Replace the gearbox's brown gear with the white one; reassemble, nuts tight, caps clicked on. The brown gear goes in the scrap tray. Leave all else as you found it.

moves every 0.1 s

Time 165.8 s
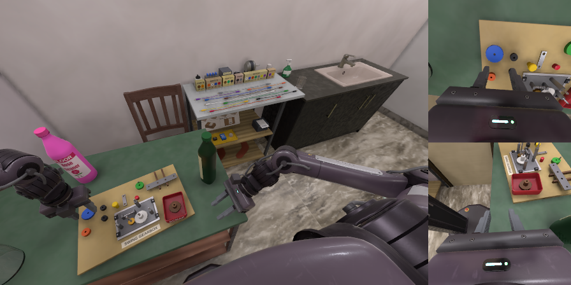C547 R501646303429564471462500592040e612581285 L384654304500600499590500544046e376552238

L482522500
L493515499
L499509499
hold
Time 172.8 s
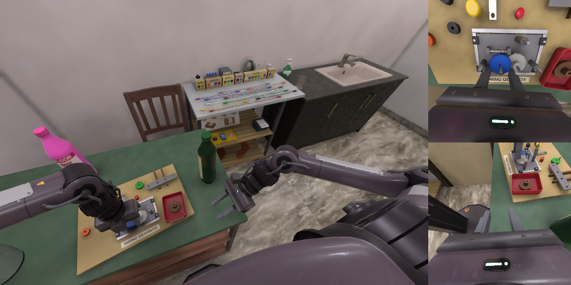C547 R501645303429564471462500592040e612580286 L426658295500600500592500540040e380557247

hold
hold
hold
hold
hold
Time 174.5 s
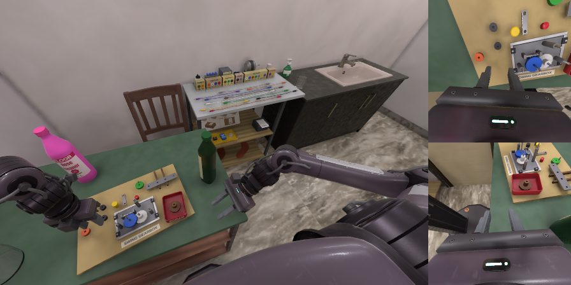C547 R501645303429564471462500592040e613580286 L399646293501600500599499517038e373550230

L454524495500512501500
L467526496500508501500
L480522497500505501500
L492515498500503501500
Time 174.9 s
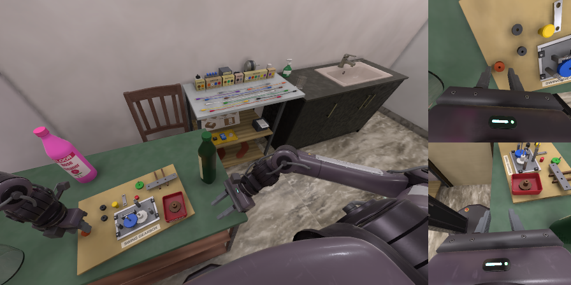C547 R501645303429564471462500592040e613580286 L386657291500600500600500506038e373553227

L499508499
L501503499
hold
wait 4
L501499500
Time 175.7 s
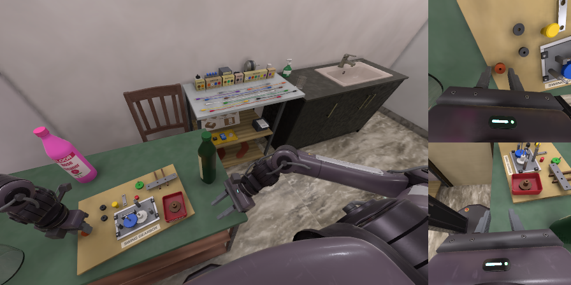C547 R501645303429564471462500592040e612580286 L386659291500600500600500505038e373554228

hold
hold
hold
L501504499
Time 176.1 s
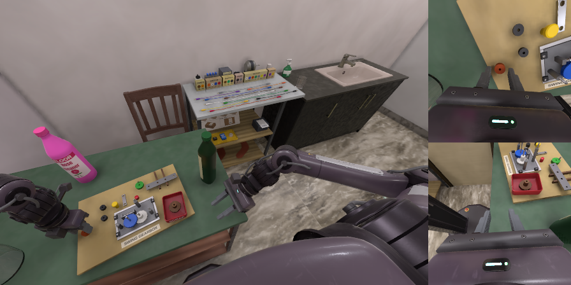C547 R501645303429564471462500592040e612580286 L386659292500600500600500505038e373554228

L501508499
L501508499
L501506499500500500480
L500503499
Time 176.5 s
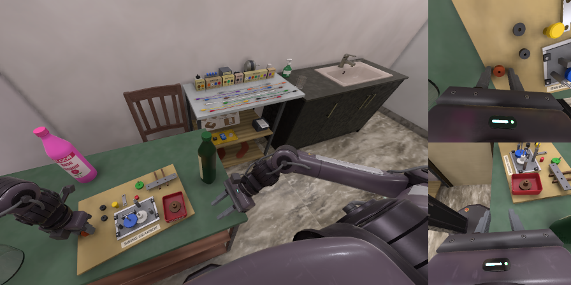C547 R501645303429564471462500592040e612580286 L386662292500600500600500505038e373555229

hold
hold
hold
hold
L502498500
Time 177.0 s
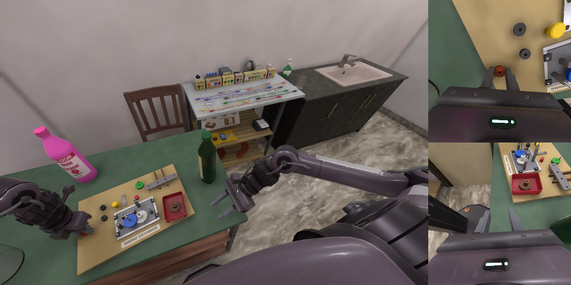C547 R501645303429564471462500592040e612580286 L386662292500600500600500505025e373555229

L507491501500501500490
L516482502500504500500
L531469505500507500500e502487506
L544460508500510500500e503483513
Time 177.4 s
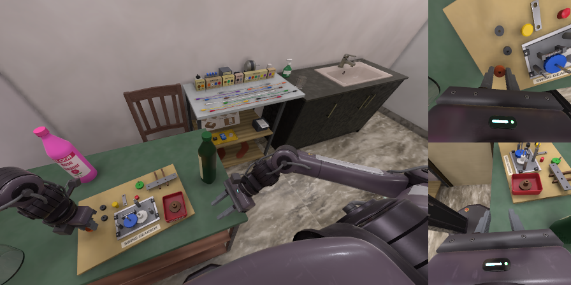C547 R501645303429564471462500592040e613580286 L396652294500600500600500498025e373552230

L550463509500514500500e506486520
L552472510500515500500e509490527
L550484509500514500500e511493530
L544495508499512499500e512497530
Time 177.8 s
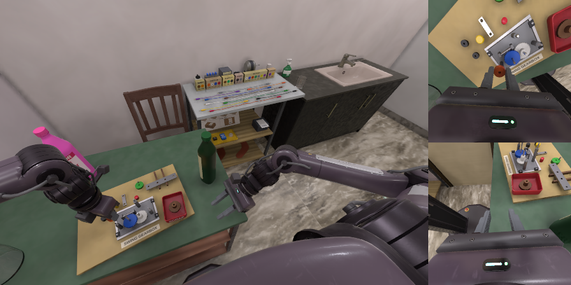C547 R501645303429564471462500592040e612580286 L418642298500600500597501476025e377547240

L531500505499508499500e511500524
L518500503500505500500
L508502500
L502505499
